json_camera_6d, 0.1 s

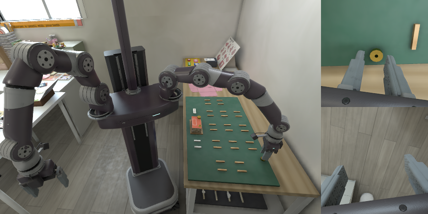R -411 301 621, 5 80 60, 94 -24 23, 94. L 556 255 884, 5 81 59, 32 -57 76, 34. Base. Camera 1621, -5 -80 -59
{"right": {"position": [-0.411, 0.301, 0.621], "rotation": [-0.327, -0.552, 0.767, 0.944, -0.237, 0.231], "gripper": 0.094}, "left": {"position": [0.556, 0.255, 0.884], "rotation": [-0.946, -0.147, 0.289, 0.320, -0.572, 0.755], "gripper": 0.034}, "base": [0.000, 0.000, 0.000]}

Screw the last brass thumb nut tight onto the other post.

{"right": {"position": [-0.409, 0.296, 0.623], "rotation": [-0.327, -0.549, 0.770, 0.944, -0.236, 0.233], "gripper": 0.094}, "left": {"position": [0.557, 0.252, 0.887], "rotation": [-0.946, -0.146, 0.290, 0.320, -0.568, 0.758], "gripper": 0.034}, "base": [-0.001, 0.001, 0.000]}
